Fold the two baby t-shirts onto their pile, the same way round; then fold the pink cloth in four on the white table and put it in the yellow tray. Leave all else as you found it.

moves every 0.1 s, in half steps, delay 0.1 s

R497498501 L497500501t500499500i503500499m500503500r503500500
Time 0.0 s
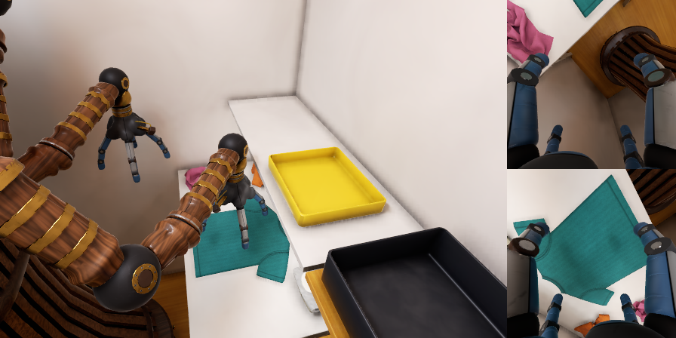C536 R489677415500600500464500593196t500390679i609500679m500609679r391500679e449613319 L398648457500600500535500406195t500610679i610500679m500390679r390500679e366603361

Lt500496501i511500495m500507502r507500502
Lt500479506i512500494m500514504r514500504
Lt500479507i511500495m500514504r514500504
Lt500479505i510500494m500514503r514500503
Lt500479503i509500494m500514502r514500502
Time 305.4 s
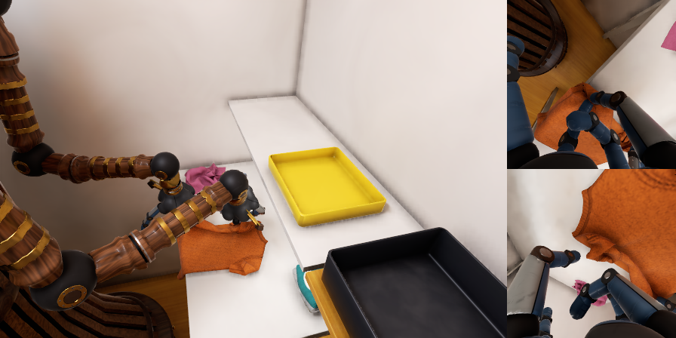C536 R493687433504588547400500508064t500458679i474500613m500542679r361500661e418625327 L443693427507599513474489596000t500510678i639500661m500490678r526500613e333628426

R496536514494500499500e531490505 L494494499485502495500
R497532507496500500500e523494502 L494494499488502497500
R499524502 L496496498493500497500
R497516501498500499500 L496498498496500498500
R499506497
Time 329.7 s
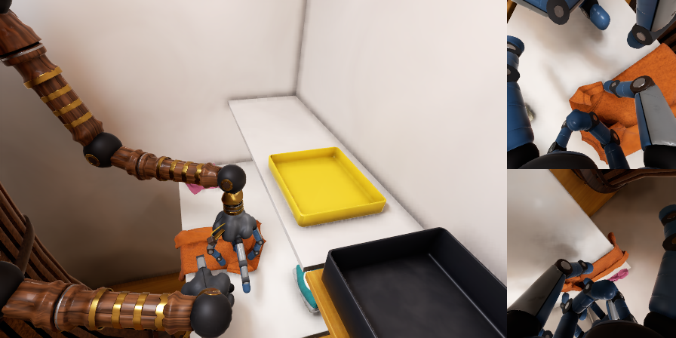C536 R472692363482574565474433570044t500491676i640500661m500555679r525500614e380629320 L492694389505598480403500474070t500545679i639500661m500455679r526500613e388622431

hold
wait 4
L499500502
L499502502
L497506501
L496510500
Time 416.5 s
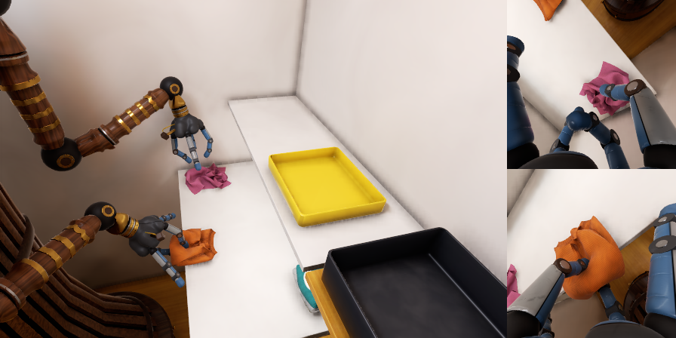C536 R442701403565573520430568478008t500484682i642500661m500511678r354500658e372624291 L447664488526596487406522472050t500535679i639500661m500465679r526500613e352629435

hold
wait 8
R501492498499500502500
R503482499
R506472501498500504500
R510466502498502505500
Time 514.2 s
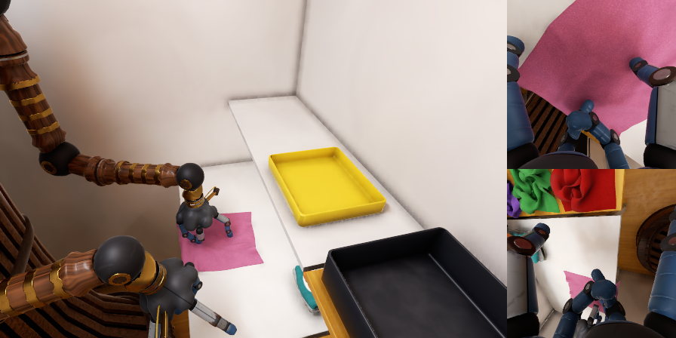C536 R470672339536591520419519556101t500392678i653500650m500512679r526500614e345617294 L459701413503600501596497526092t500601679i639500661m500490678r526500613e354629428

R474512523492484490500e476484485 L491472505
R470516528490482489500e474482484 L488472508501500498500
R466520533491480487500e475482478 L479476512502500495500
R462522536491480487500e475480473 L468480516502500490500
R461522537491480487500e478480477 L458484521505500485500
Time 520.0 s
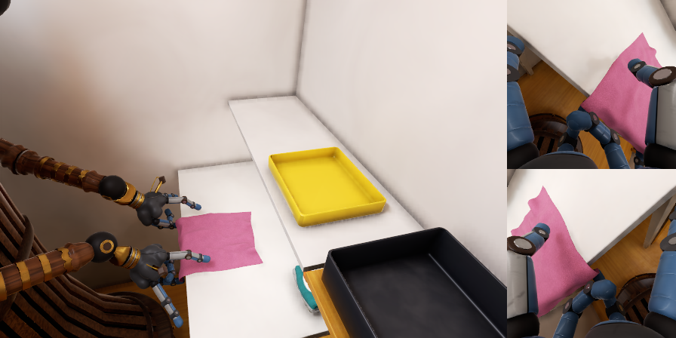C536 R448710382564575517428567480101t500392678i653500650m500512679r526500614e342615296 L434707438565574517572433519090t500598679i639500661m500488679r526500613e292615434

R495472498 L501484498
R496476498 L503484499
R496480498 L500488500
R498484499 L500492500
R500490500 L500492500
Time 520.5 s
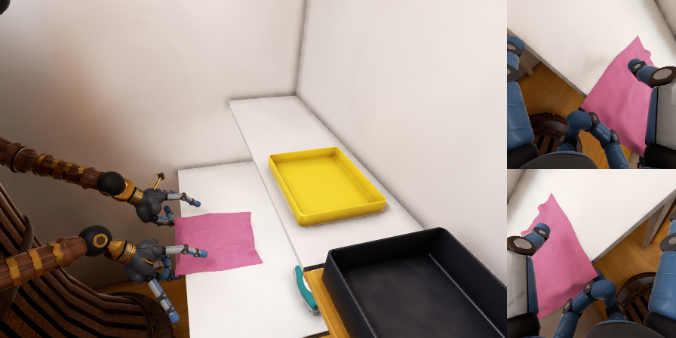C536 R446704381564575517428567480101t500392678i653500650m500512679r526500614e340614294 L434703438565574517572433519090t500598679i639500661m500488679r526500613e291614434

R500494500
hold
hold
hold
Rt500518504m500497499
Rt500524505
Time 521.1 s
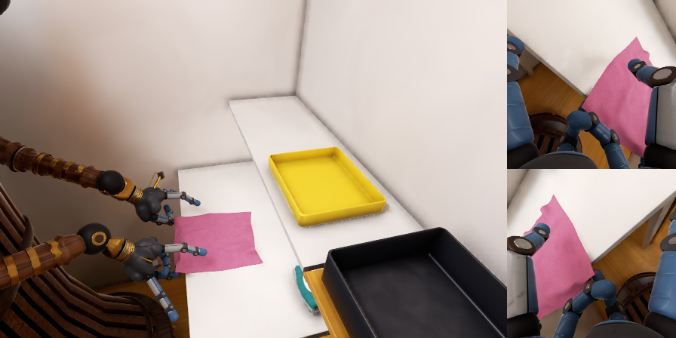C536 R446702381564574517428567480100t500393679i653500650m500512679r526500614e339614294 L434702438565574517572433519090t500598679i639500661m500488679r526500613e291614435

Rt500519505
Rt500514504
Rt500513503
Rt500515502
Rt500516502
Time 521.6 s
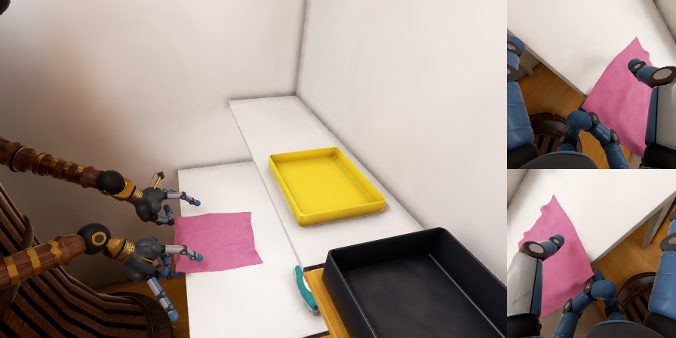C536 R446702381565574517428567480066t500424686i653500650m500510678r526500614e339614294 L434702438565574517572433519090t500598679i639500661m500488679r526500613e291614435

Rt500515501
Rt500515501
Rt500516500
Rt500516499
Rt500517498
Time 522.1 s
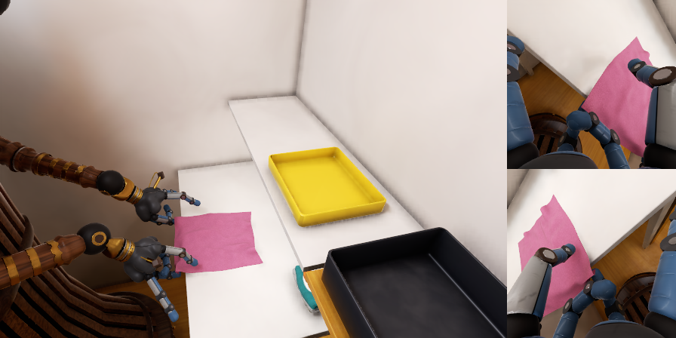C536 R446702381565574517428567480044t500446688i653500650m500509678r526500614e339614294 L434702438565574517572433519090t500598679i639500661m500488679r526500613e291614435

Rt500516497
Rt500516497 Lt500485501m500502500
Rt500515497 Lt500476503
Rt500514496 Lt500486504
Rt500515495 Lt500492504
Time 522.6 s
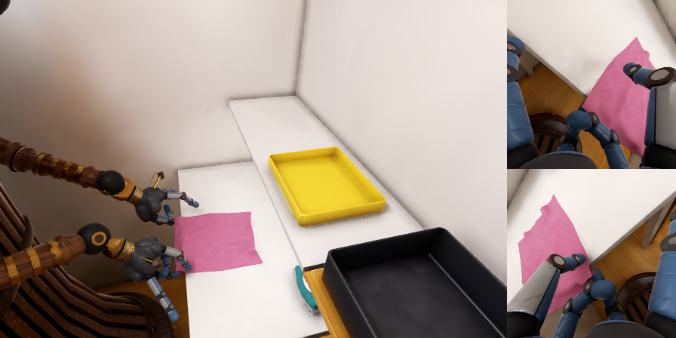C536 R446702381565574517428567480015t500475683i653500650m500509678r526500614e339614294 L434702438565574517572433519071t500580681i639500661m500490679r526500613e291614435

Rt500516494 Lt500492504
Rt500515494 Lt500492504
Lt500491503
Lt500488502
Lt500485501
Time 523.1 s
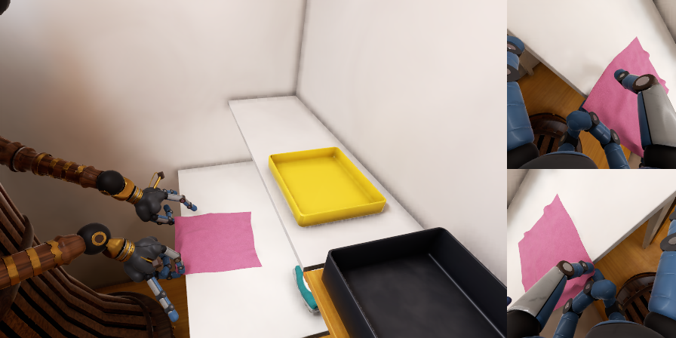C536 R446702381565574517428567480000t500493677i653500650m500512680r526500614e339614294 L434702438565574517572433519059t500569687i639500661m500490679r526500613e291614435

Lt500484500
Lt500484499
Lt500484499
Lt500484498
Lt500485498
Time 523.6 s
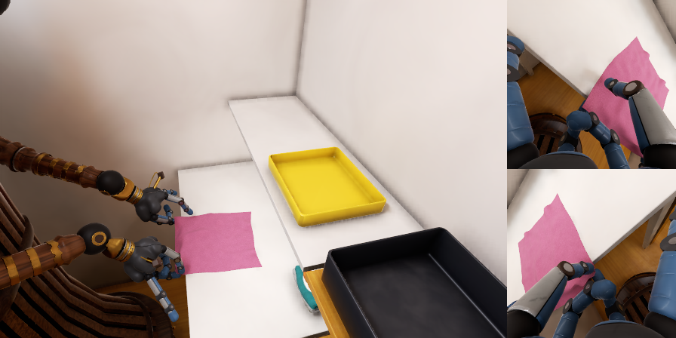C536 R446702381565574517428567480000t500493677i653500650m500512680r526500614e339614294 L434702438565574517572433519036t500545687i639500661m500490679r526500613e291614435

Lt500484497
Lt500484496
Lt500484495
Lt500484494
Lt500486495
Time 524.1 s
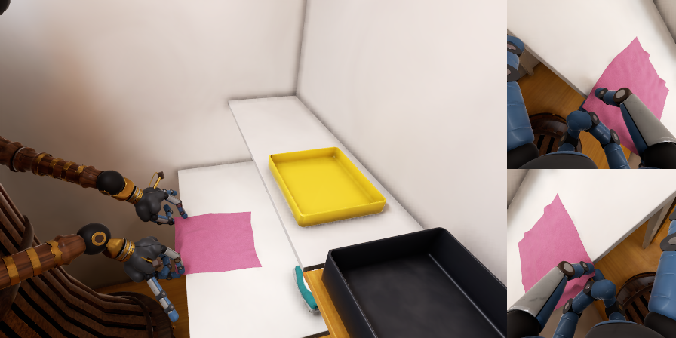C536 R446702381565574517428567480000t500493677i653500650m500512680r526500614e339614294 L434702438565574517572433519007t500517681i639500661m500490679r526500613e291614435

hold
Lt500494497
hold
hold
Lt500496497
hold
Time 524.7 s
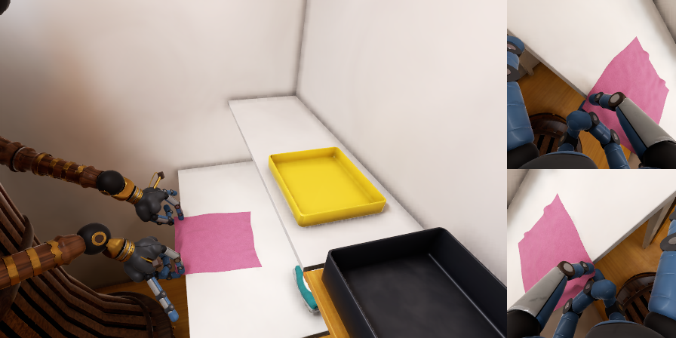C536 R446702381565574517428567480000t500493677i653500650m500512680r526500614e339614294 L434702438565574517572433519000t500507677i639500661m500488680r526500613e291614435

hold
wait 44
R501494498 L501494498
R503488499 L501486498499500502500
R502480501501500503500 L501480498
R502476501 L502474501499500502500
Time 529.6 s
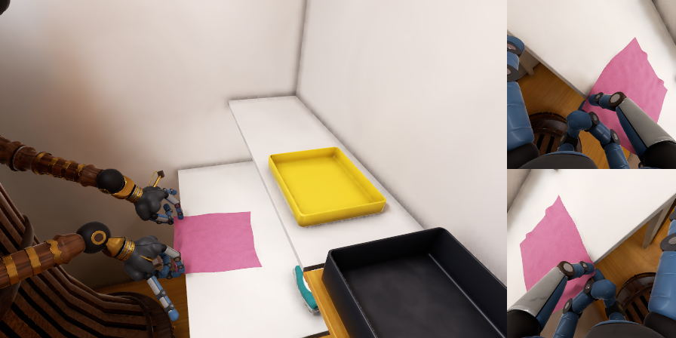C536 R446700381564575517428566481000t500494677i653500650m500512680r526500614e339614293 L434700438564575517572434519000t500506676i639500661m500487680r526500613e291614435

R504468500498500504500 L506468501499500502500
R506464501 L509464500498500504500
R513462501498500504500 L513462501500500504500
R516464503 L516462503500500504500e512506499
R518466504498500504500 L521464503
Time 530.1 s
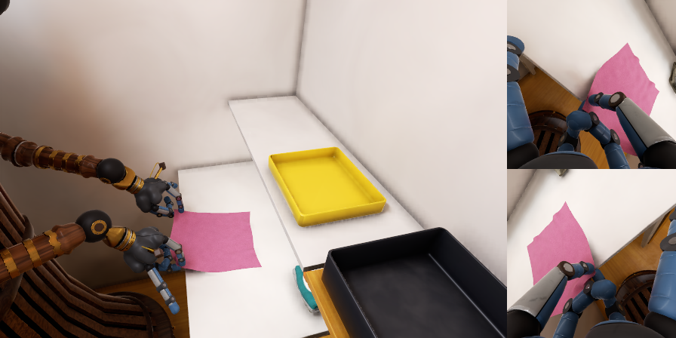C536 R449690382562577517426564480000t500494677i653500650m500512680r526500614e341614292 L436690438562577516574436520000t500506676i639500661m500487680r526500613e292614437

R521468503 L523466504498500504500
R523470502500500504500e508508510 L525468503
R523472502 L527470503498500504500
R527472503499500502500 L529470504
R529474504498500504500 L529472504500500504500
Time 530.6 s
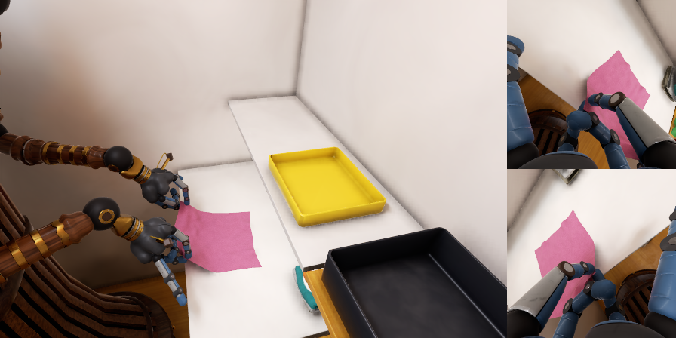C536 R455682383559579516424562479000t500494677i653500650m500512680r526500614e344616294 L443682440560579515576438521000t500505676i639500661m500487680r526500613e298618438

R529476504 L531476505
R531480505498500504500 L533478504498500504500
R531482505 L535480505
R533482504499500502500 L537482506499500502500
R533484504498500504500 L538484504500500504500
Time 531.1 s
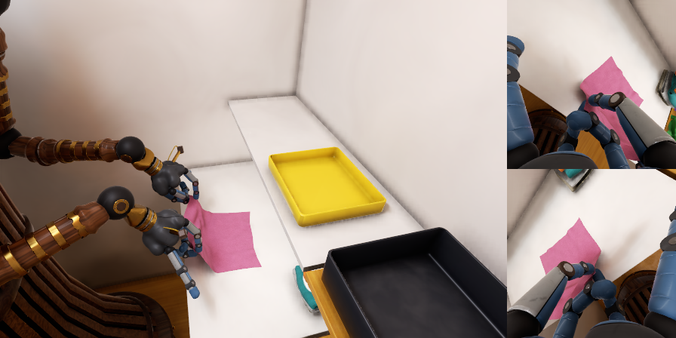C536 R463677384557581515422559478000t500494677i653500650m500512680r526500614e351620298 L452676441557581515578441521000t500505676i639500661m500487680r526500613e308622438

R533486504 L535486505
R532490506501500503500 L537488506499500502500
R534492507501500503500 L537490506498500504500
R535494505498500504500 L538492504
R535496505498500504500 L537496506501500503500
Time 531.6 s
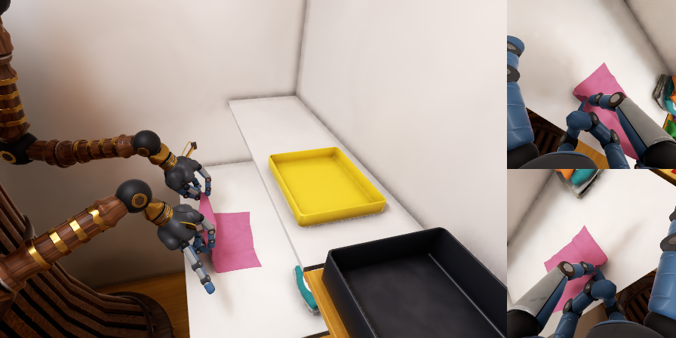C536 R473675386555583515420556478000t500494677i653500650m500513680r526500614e360624303 L463674443555582514580443521000t500505676i639500661m500487680r526500613e321626436

R533498504 L537498506501500503500
R533500504499500502500 L537500506498500504500
R530500502499500502500 L531500503
R523502502501500503500 L525500503
R516500503501500503500 L518500504
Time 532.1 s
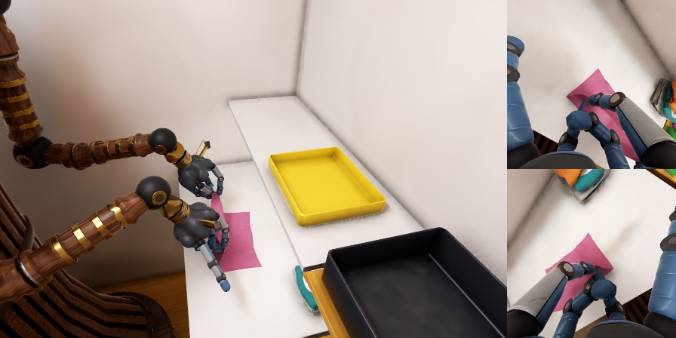C536 R481675387553584514419555478000t500494677i653500650m500513680r526500614e367626307 L472674444553584514581446522000t500505676i639500661m500487680r526500613e331628435

R510500502 L513500501499500502500
L504500500
R500498500
hold
hold
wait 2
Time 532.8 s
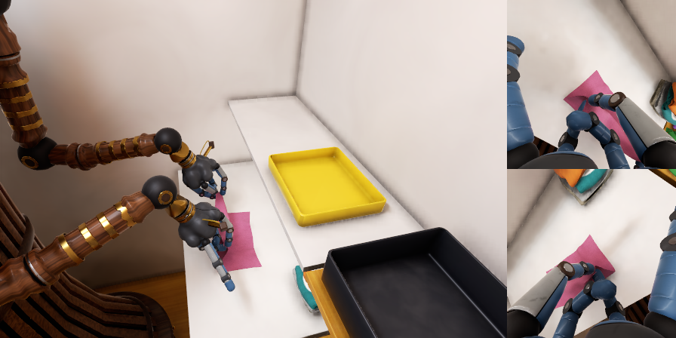C536 R484675388552584514419554478000t500494677i653500650m500513680r526500614e369627309 L474674445552584513582446522000t500505676i639500661m500487680r526500613e334628434

L498498499
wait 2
R499498497499500502500 L500498500
R503500497498500505500 L504498502500500504500
R510502498496500509500 L507500503499500508500
R513504495497500512500 L513504506498500510500
R518504495496500514500 L517508506496498514500
R521506496495500515500 L520506505495500515500
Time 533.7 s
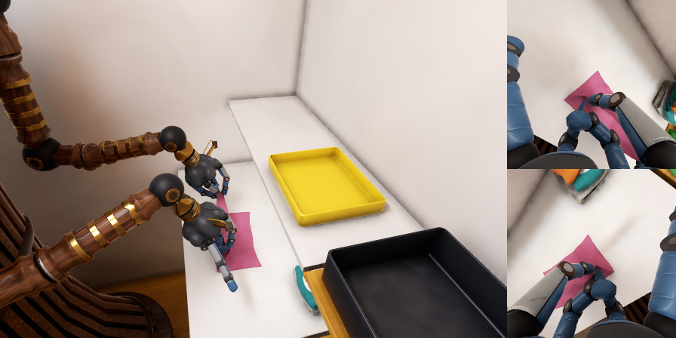C536 R486676387546588512415547477000t500494677i653500650m500513680r526500614e376628312 L476675446547588512585452523000t500505676i639500661m500487680r526500613e342629433

R524508500496500518500 L522508505495500515500
R524512500496500518500 L524512506495500515500
R524514500494500517500 L526516505498500514500
R524516500495500515500 L524518504499500513500
R522514501497500512500 L521516503498500510500
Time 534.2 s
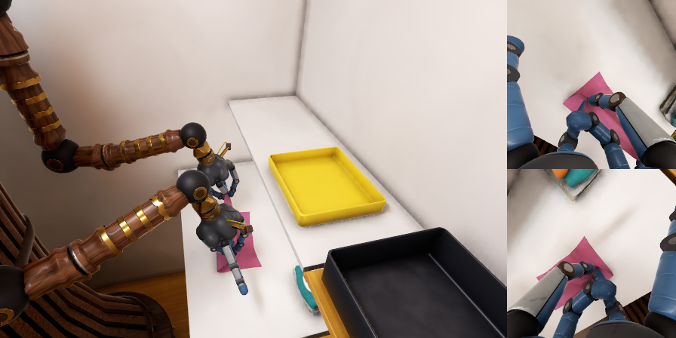C536 R492680387531595508409532475000t500494677i653500650m500513680r526500614e389629320 L483679447534594509590465524000t500505676i639500661m500487680r526500613e358629432

R517512501499500508500 L515512500497500507500
R511508500499500506500 L511508500498500505500
R506506501498500504500 L506506501
R502502501499500502500
hold
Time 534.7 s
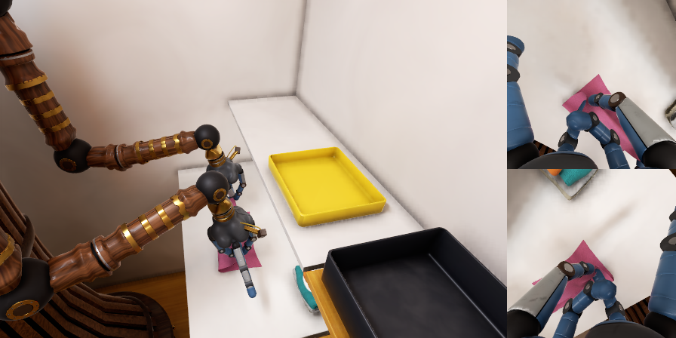C536 R496683387525597507407526474000t500494677i653500650m500513680r526500614e394629322 L487683448529596507592471525000t500505676i639500661m500487680r526500613e364628431

hold
R498500499
hold
hold
hold
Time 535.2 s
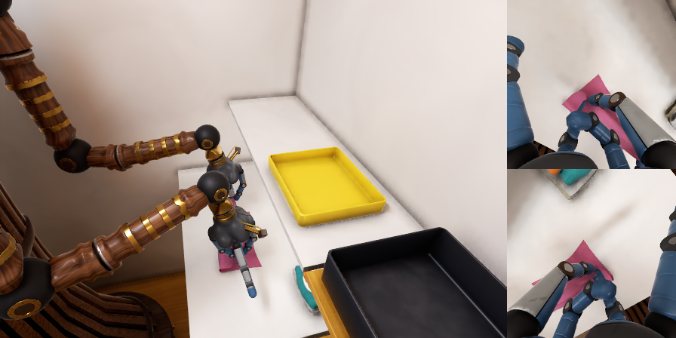C536 R496684387525597507407526474000t500494677i653500650m500513680r526500614e395629322 L487683448529596507592470525000t500505676i639500661m500487680r526500613e364628431

hold
hold
hold
hold
hold
hold
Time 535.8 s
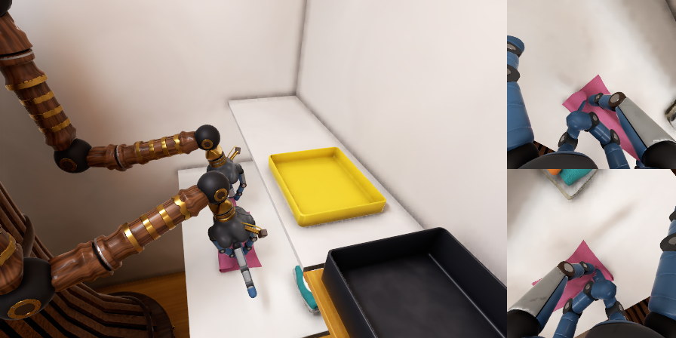C536 R496684387525597507407526474000t500494677i653500650m500513680r526500614e395629322 L487683448529596507592470525000t500505676i639500661m500487680r526500613e364628431

hold
hold
hold
hold
hold
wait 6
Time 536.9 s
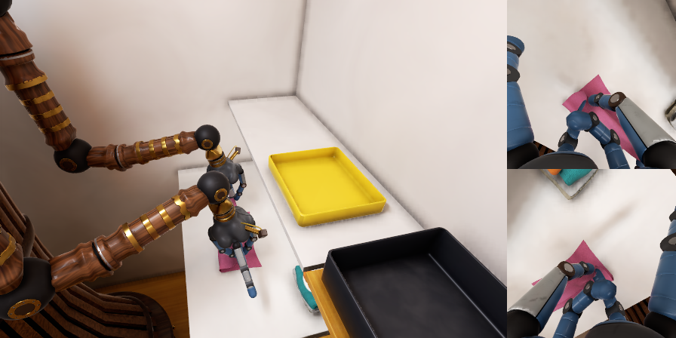C536 R496684387525597507407526474000t500494677i653500650m500513680r526500614e395629322 L487683448529596507592470525000t500505676i639500661m500487680r526500613e364628431

hold
hold
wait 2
R502502501 L502502501
R504504500499500502500 L506506501499498502500
R508508501498500504500 L509510500
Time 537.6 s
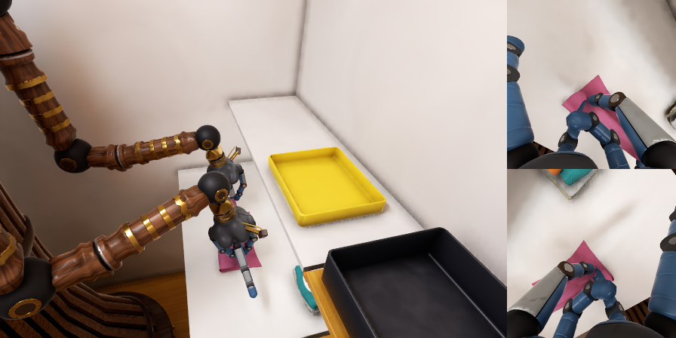C536 R497684387524597506407525474000t500494677i653500650m500513680r526500614e396629323 L488684448528596507592471525000t500505675i639500661m500487680r526500613e365628431

R511514500499502506500 L511514500499498502500
R514518502499502506500 L514520502499496502500
R516520503499502506500 L517522501
R514524502 L515526500500498500500
R513524501498502504500 L513528499
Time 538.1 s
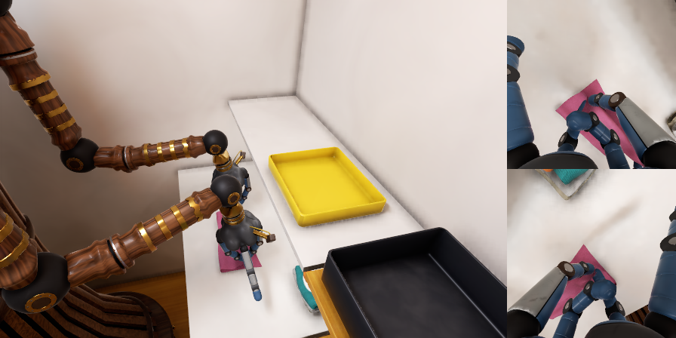C536 R500689388519598505405520476000t500494677i653500650m500513680r526500614e401628325 L491689448526596507592473528000t500505676i639500661m500487680r526500613e369627431

R508526501 L512526499
R508526501501502503500 L509526500
R508524501 L506524501
R506518501 L504520500
R501514498 L503514499
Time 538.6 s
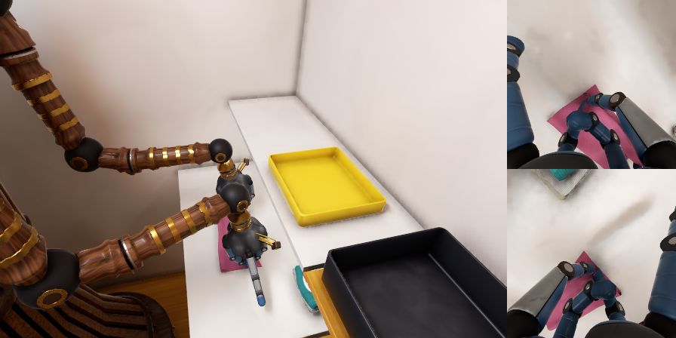C536 R503697389516599505404517477000t500494677i653500650m500513680r526500614e405628327 L495697448526596507592473528000t500505675i639500661m500487681r526500613e373626431

R501510498500502500500 L500510500
R498504499
hold
hold
hold
hold
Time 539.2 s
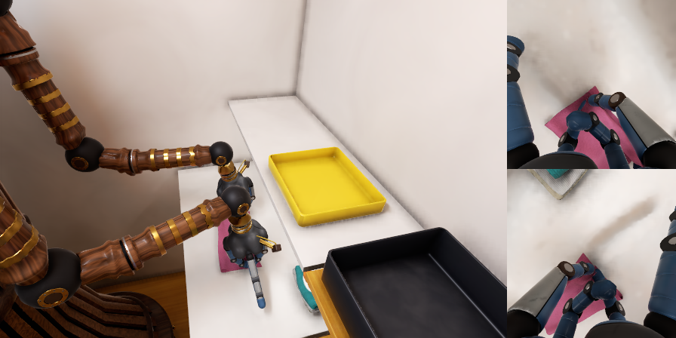C536 R504698388516599505404517478000t500494677i653500650m500513680r526500614e405628327 L495699448526596507592473528000t500505675i639500661m500487681r526500613e373626431

hold
hold
hold
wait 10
R498494499 L498494499
R496488498 L496488498
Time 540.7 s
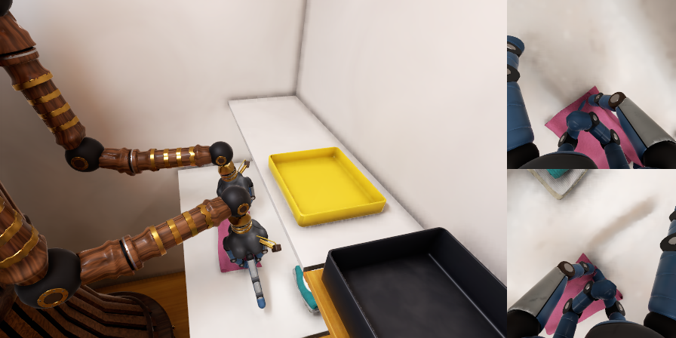C536 R504698388516599505404517478000t500494677i653500650m500513680r526500614e405628327 L495699448527596507592473528000t500505676i639500661m500487680r526500613e373626431

R492482499 L492482499
R489478500 L490478498499500502500
R487472499 L486472498
R486466498499500502500 L484468497499500502500
R484466497 L482466496
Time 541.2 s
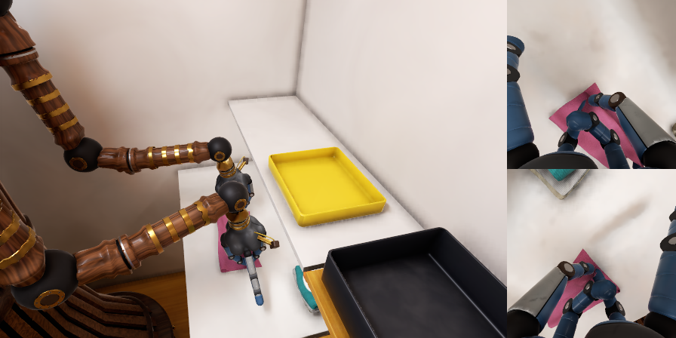C536 R502693388517599505404517478000t500494677i653500650m500513680r526500614e404628326 L493694448526596507592473528000t500505676i639500661m500487680r526500613e371626431

R482468496 L482466496498500504500
R479468497499500502500 L481468498
R479470497 L479470497498500504500
R477470496 L477470496
R477470496498500504500 L477470498500500504500
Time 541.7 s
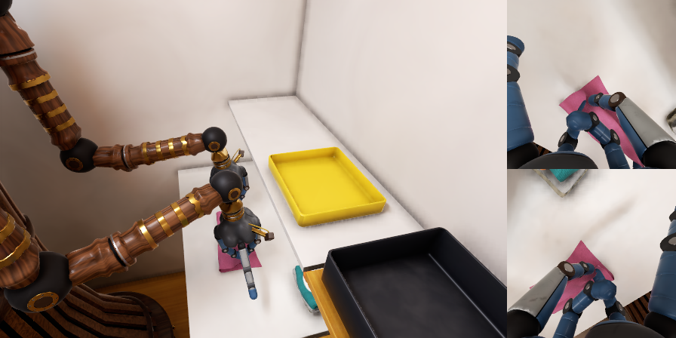C536 R496684387515599504404516478000t500494677i653500650m500513680r526500614e400628325 L488684447524597506593476529000t500505676i639500661m500487680r526500613e367627431

R477470496 L475470497500500504500
R477472496498500504500 L475472497498500504500
R473476497 L473476497498500505500
R469480495498498504500 L471480496499500506500
R466488493498500505500 L468488494499500506500
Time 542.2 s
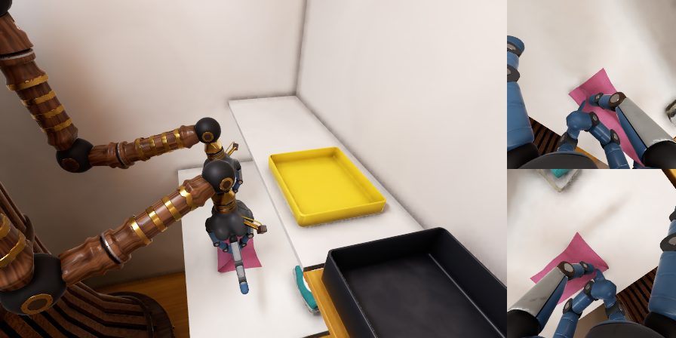C536 R491677387513599504404514478000t500494677i653500650m500513680r526500614e398629324 L482677446521598505593479529000t500505675i639500661m500487681r526500613e365628431

R467494496499500506500 L465494495499500508500
R471500496 L468498494497500507500
R476500496498500504500 L474498495498500505500
R480500495498500504500 L480500495499500506500
R486498498 L486500496
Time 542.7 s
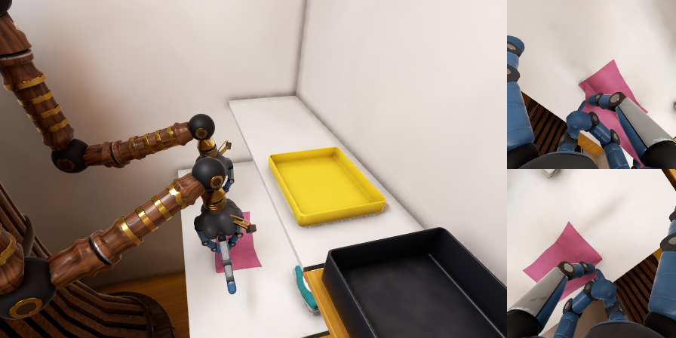C536 R482676385509600502403509477000t500494677i653500650m500513680r526500614e394629322 L473676445515599504594485529000t500505675i639500661m500487681r526500613e361628431

R492498499499500502500 L493500497499500502500
hold
hold
hold
hold
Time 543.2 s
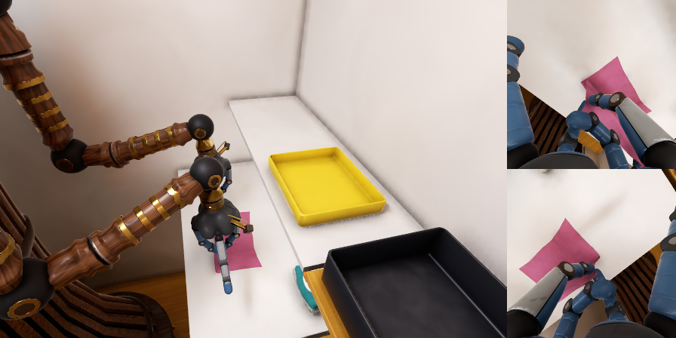C536 R481676385508600502403508477000t500494677i653500650m500513680r526500614e394629322 L472676445513599503595486529000t500505675i639500661m500487681r526500613e361628431

hold
hold
hold
hold
hold
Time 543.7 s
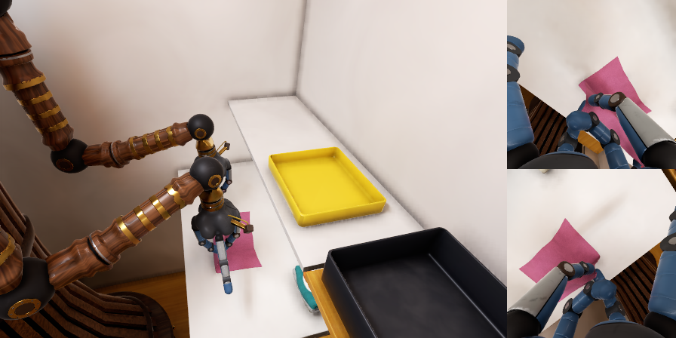C536 R481676385508600502403508477000t500494677i653500650m500513680r526500614e394629322 L472676445513599503595486529000t500505675i639500661m500487681r526500613e361628431

hold
hold
hold
hold
hold
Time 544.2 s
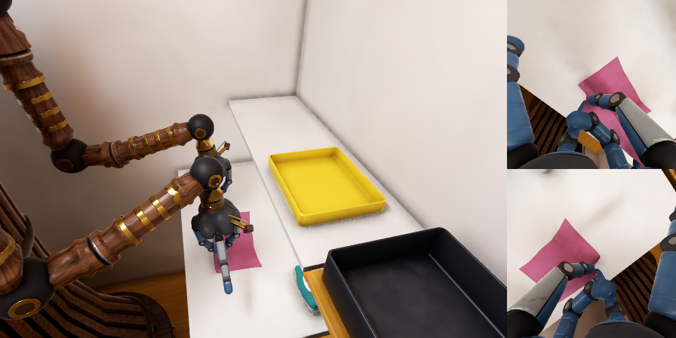C536 R481676385508600502403508477000t500494677i653500650m500513680r526500614e394629322 L472676445513599503595486529000t500505675i639500661m500487681r526500613e361628431

hold
hold
hold
R503502499 L502500501
R506506501 L506504501
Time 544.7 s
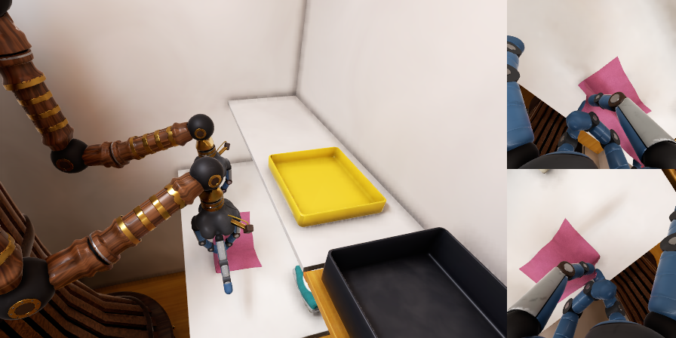C536 R481676385508600502403508477000t500494677i653500650m500513680r526500614e394629322 L472676445513599503595486529000t500505675i639500661m500487681r526500613e361628431

R510508502499500502500 L510508502
R513512501 L514512502499500502500
R517516501501500503500 L519516502
R519520502501500503500 L521518503
R521520503499500502500 L521520503500500500500
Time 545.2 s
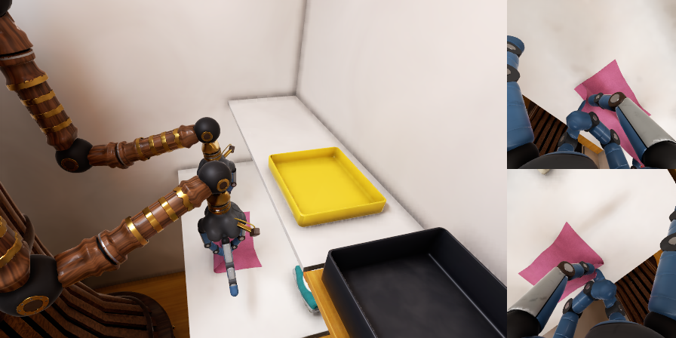C536 R486680386506600502403506477000t500494677i653500650m500513680r526500614e398629324 L477680445512599503595487529000t500505675i639500661m500487681r526500613e366628431

R521520503499500502500 L521520503
R521520503 L521522503500500500500
R521522503500500500500 L521522503
R519524502499500502500 L519522502
R519524502 L519522502
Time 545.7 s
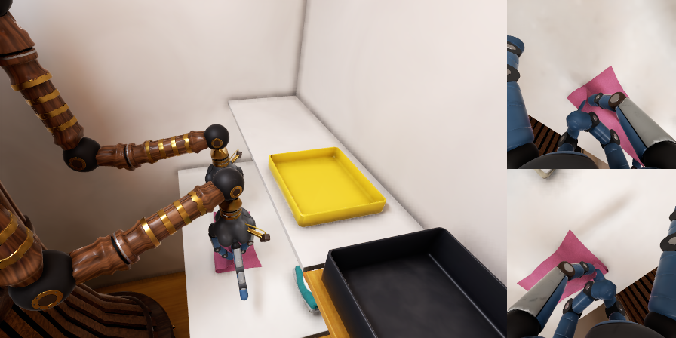C536 R491686386504600501403504477000t500494677i653500650m500513680r526500614e403628326 L482686446511599503595488529000t500505675i639500661m500487681r526500613e371627431

R517524501 L514524502
R514526502 L514526502
R513526501 L513526501
R511526500 L513526501
R506524501 L508524501
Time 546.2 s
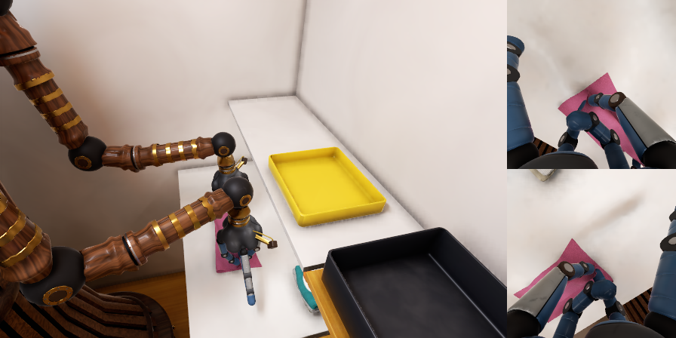C536 R496695387503600501403503477000t500494677i653500650m500513680r526500614e407627328 L487694447511599503595488529000t500505675i639500661m500487681r526500613e376625431

R504518502 L504520500
R502514501 L502514501
R500510500500500500500 L502510501
hold
hold
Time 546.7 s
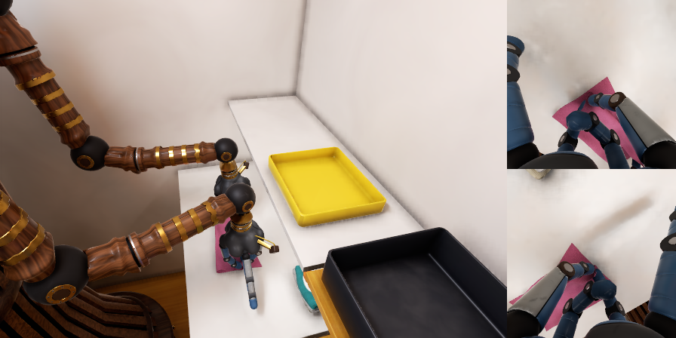C536 R497698387503600501403503477000t500494677i653500650m500513680r526500614e408627328 L488699447512599503595488529000t500505675i639500661m500487681r526500613e377625431

hold
hold
hold
hold
hold
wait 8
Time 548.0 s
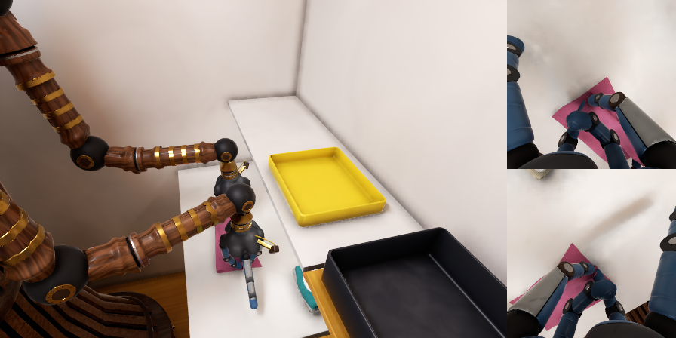C536 R497698387503600501403503477000t500494677i653500650m500513680r526500614e408627328 L488699447512599503595488529000t500505676i639500661m500487681r526500613e377625431

hold
hold
Lt500507502
Lt500510503
Lt500510503
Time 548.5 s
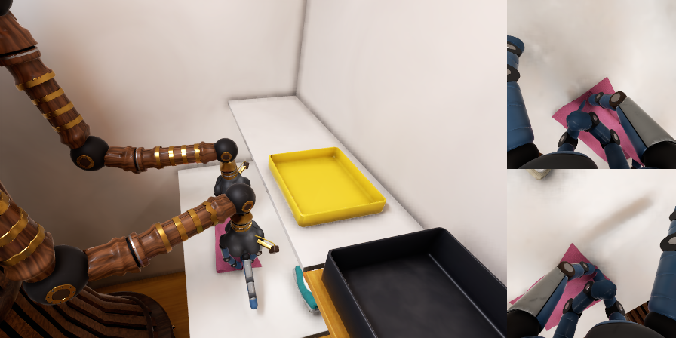C536 R497698387503600501403503477000t500494677i653500650m501513680r526500614e408627328 L488699447512599503595488529002t500511677i639500661m500489679r526500613e377625431

Lt500510502
Lt500510502
Lt500510502
Lt500510501
Lt500511501
